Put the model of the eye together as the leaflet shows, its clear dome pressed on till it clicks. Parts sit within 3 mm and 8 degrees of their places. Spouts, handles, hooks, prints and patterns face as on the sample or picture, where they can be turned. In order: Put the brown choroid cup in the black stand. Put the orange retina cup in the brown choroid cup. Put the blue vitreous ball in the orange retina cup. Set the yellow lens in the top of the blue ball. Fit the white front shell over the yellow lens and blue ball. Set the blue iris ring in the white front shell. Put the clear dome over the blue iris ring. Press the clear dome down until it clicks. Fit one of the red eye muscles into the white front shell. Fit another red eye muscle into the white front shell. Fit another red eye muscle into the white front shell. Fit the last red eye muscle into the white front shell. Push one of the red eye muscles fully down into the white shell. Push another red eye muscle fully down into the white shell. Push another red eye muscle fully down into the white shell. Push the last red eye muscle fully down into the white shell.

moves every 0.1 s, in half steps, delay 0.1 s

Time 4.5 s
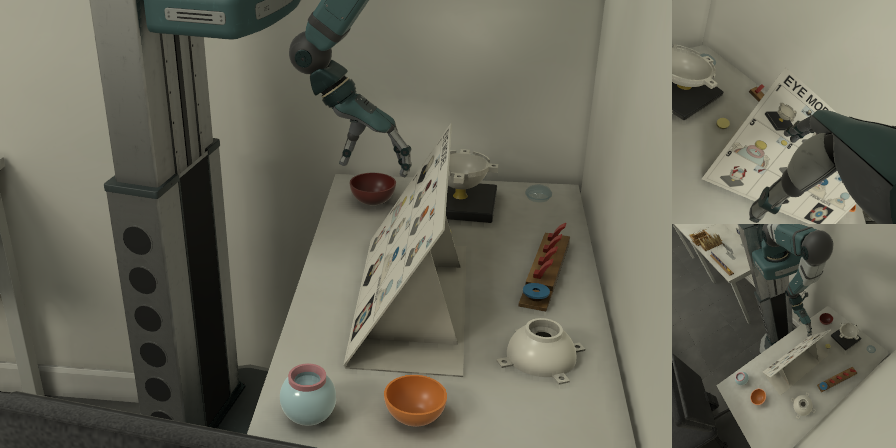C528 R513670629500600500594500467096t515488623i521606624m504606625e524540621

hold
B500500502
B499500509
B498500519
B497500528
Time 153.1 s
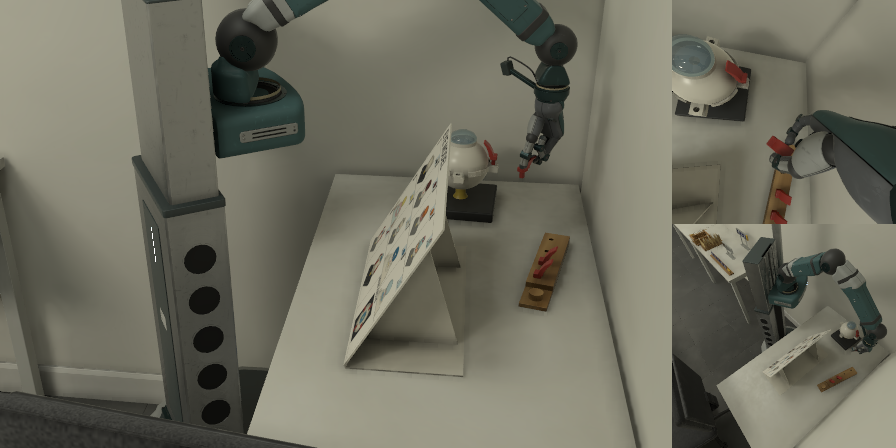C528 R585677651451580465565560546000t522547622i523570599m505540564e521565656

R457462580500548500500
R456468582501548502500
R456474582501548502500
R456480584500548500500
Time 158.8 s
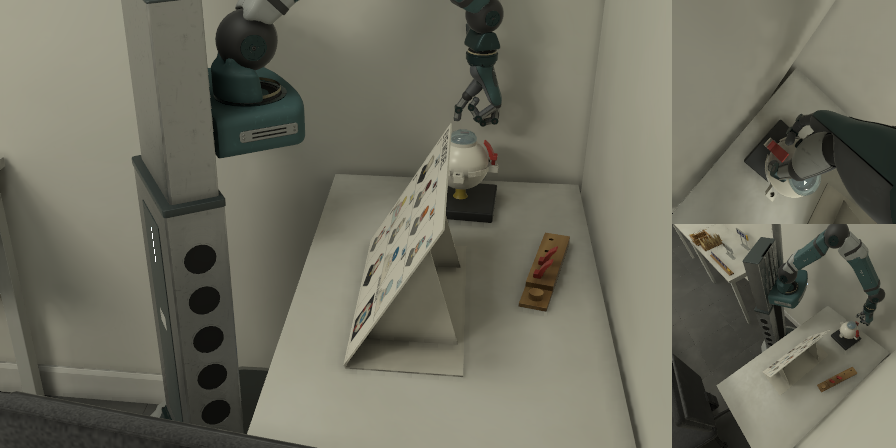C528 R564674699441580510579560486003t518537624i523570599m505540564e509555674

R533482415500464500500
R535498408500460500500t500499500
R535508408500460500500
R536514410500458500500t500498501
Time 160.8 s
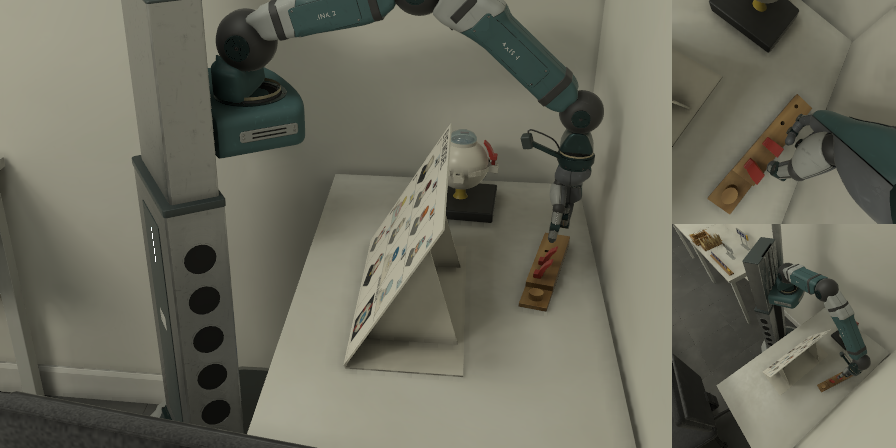C528 R596701612477580444530560574004t519536625i523570599m505540564e532591637

hold
hold
hold
hold
hold
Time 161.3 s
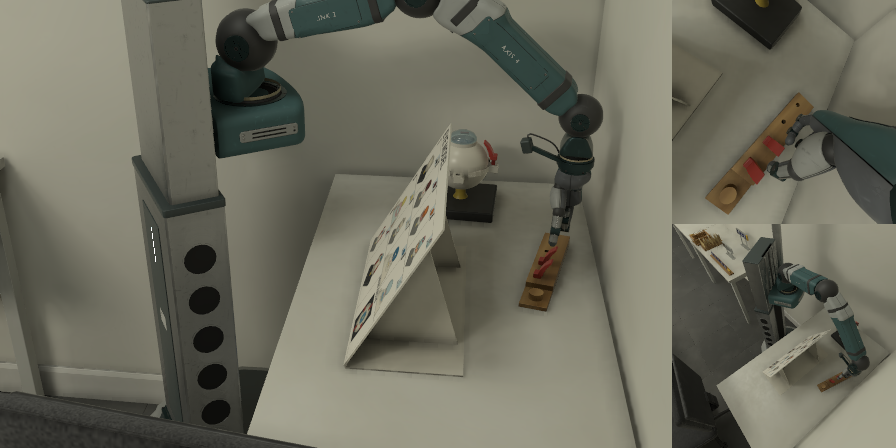C528 R596702612478580444530560574004t519536625i523570599m505540564e532591637

hold
R500506500t500498500
R500514500
R499528498
R497538497t500498500
R499534496t500498500
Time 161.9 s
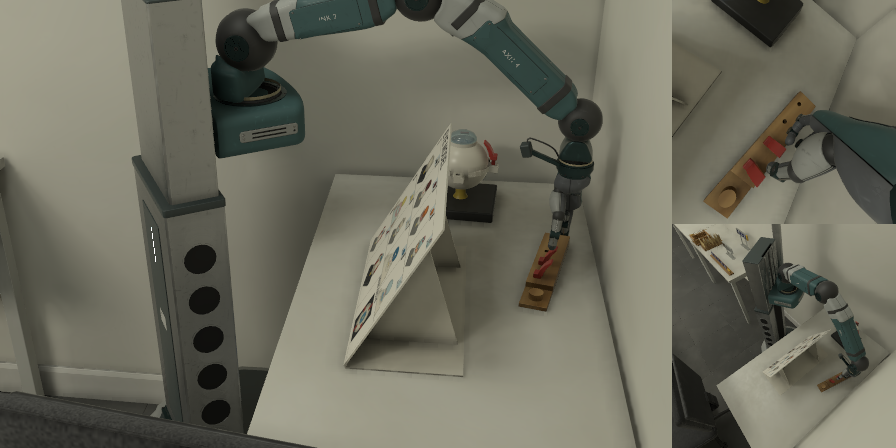C528 R596707611478580444530560574006t519534625i523570599m505540564e534595636

R499526498t500498500
R499514498t500498500
R497504497t500498500
hold
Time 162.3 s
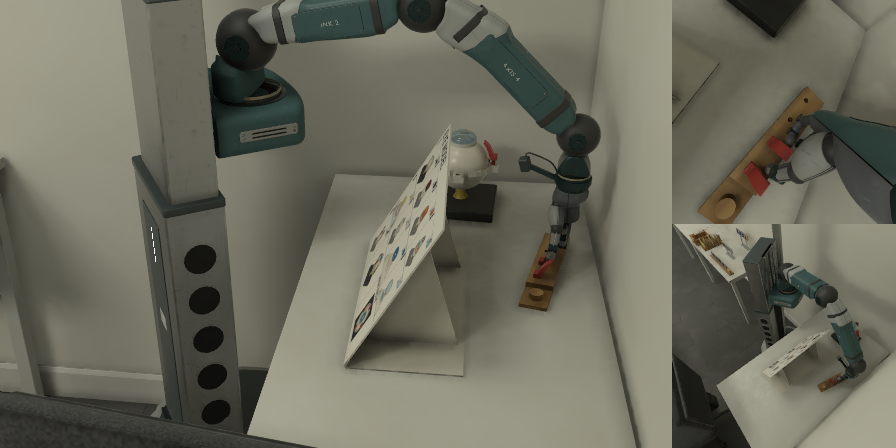C528 R596711611478580444530560574008t519532625i523570599m505540564e534598636

R500500500
Rt500498500
hold
Rt500499500
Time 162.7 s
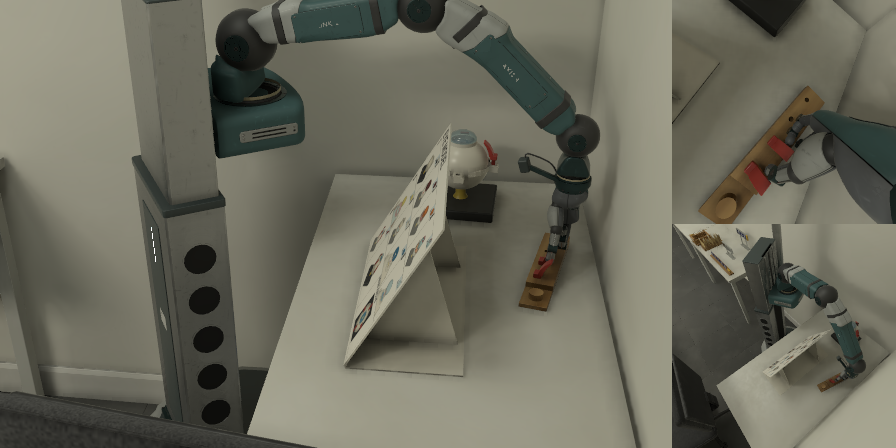C528 R595711611478580444530560574010t519530625i523570599m505540564e534598636

Rt500498500
hold
Rt500499500
Rt501504500
hold
Rt501504500
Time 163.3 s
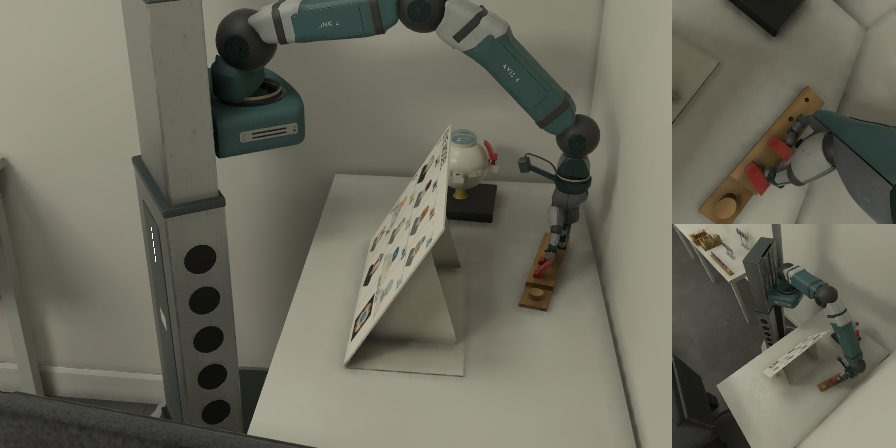C528 R595711611478580444530560574009t520531625i523570599m505540564e534598636

Rt501504500
Rt500504500
Rt501504500
Rt501504499
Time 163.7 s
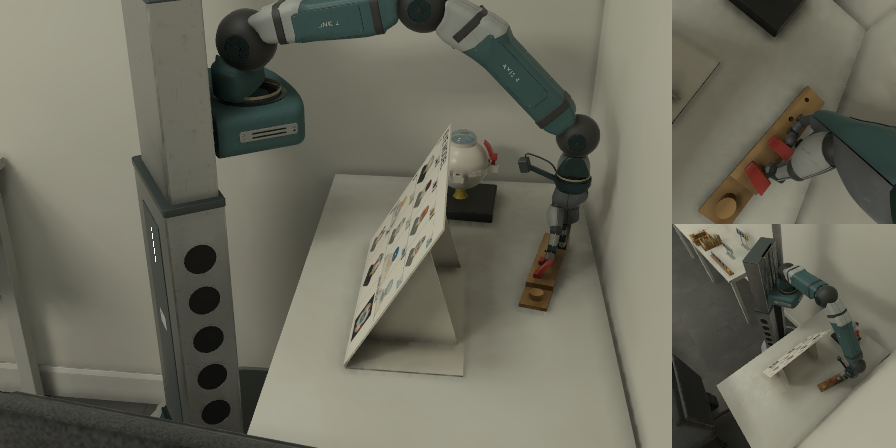C528 R595711611478580444530560574006t520535625i523570599m505540564e534598636

Rt501505499
Rt501505499
Rt501505498
Rt501505498
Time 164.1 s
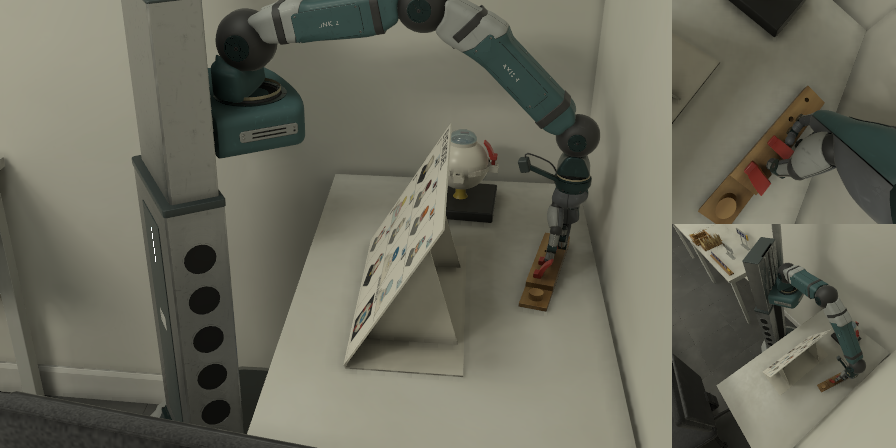C528 R595711611478580444530560574000t521540624i523570599m505540564e534598636

Rt501505498
Rt501505498
Rt501505498
Rt501505498
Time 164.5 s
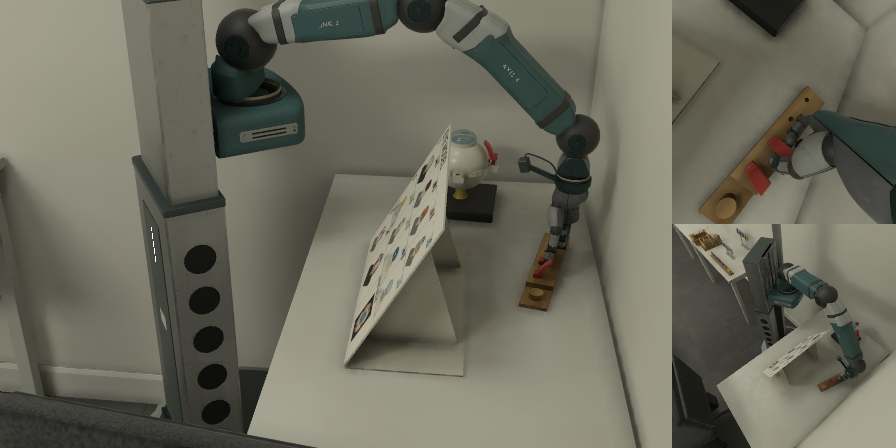C528 R595711611478580444530560574000t523546622i523571599m505540564e534598636

Rt501505498
hold
Ri500499500
R500496500
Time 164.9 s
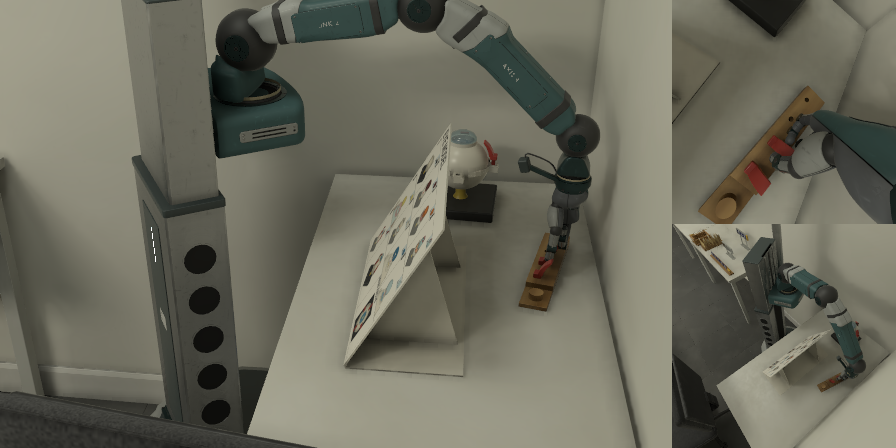C528 R595711611478580444530560574000t523547621i523571599m505540564e534598636

R500488500
R500470500
R495448505
R486422525
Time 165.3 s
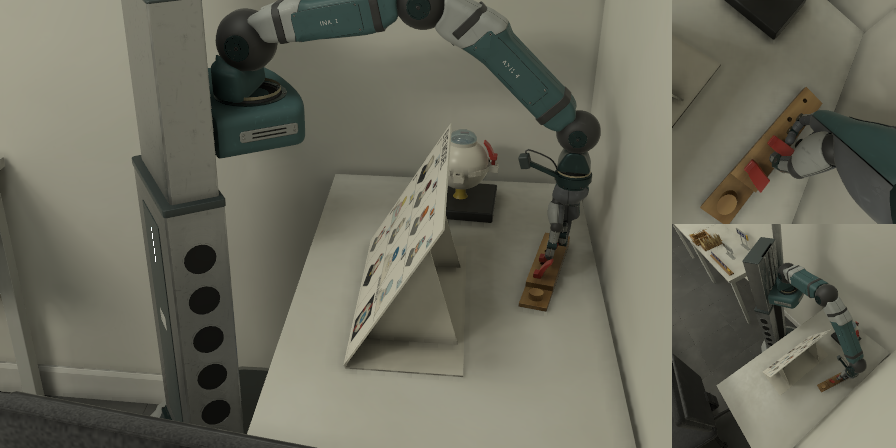C528 R595706611478580444530560574000t523547621i523571599m505540564e533592636

R473406547
R460410567
R452424581
R448438591
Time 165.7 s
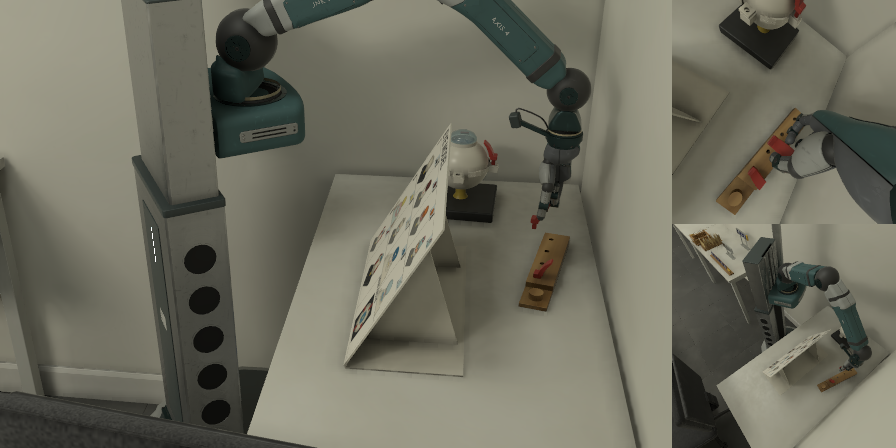C528 R589688622478580444530560574000t523547621i523571599m505540564e525572644

R445448596501500502500
R442456599501498502500
R442460600501496502500
R441468603501496502500
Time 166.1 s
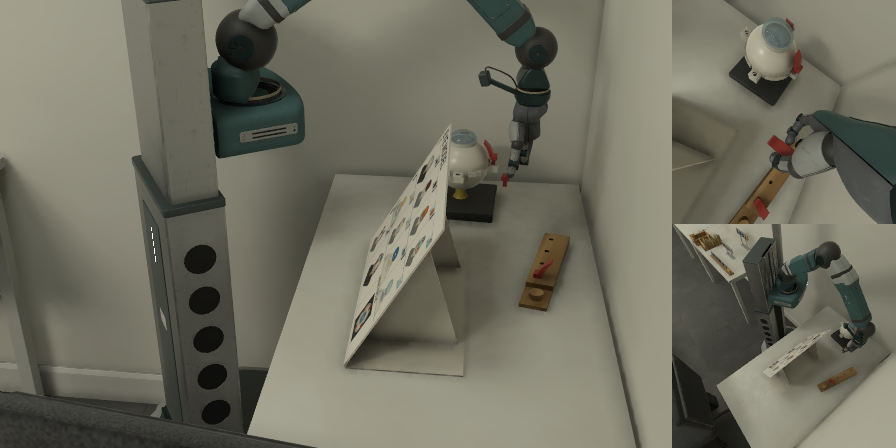C528 R577677642479580444529560574000t523547621i523571599m505540564e515558655

R439474603501494502500
R437482604501492502500
R437490606501492502500
R439502605500490500500
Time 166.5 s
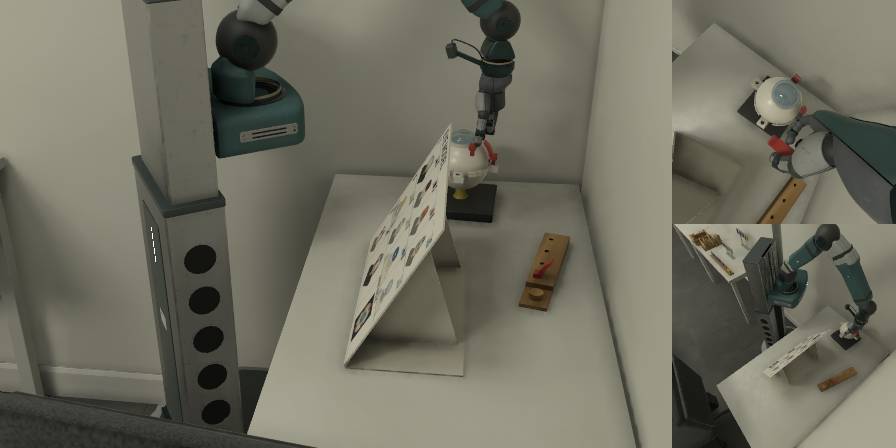C528 R564672665482580443525560576000t523547621i523571599m505540564e505550665

R442516599500488500500
R453534579500490500500
R468546556501494502500
R483538529
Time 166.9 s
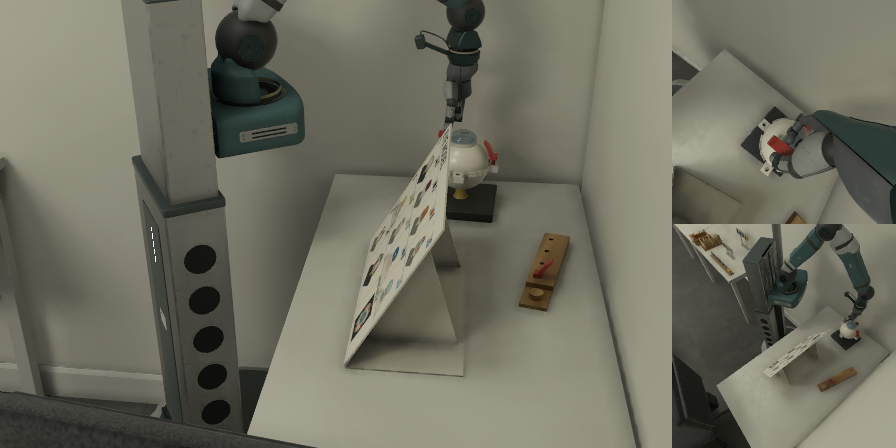C528 R552676683486580442519560578000t523547621i523571599m505540564e503551674

R494522510500498500500
hold
R500502500
hold
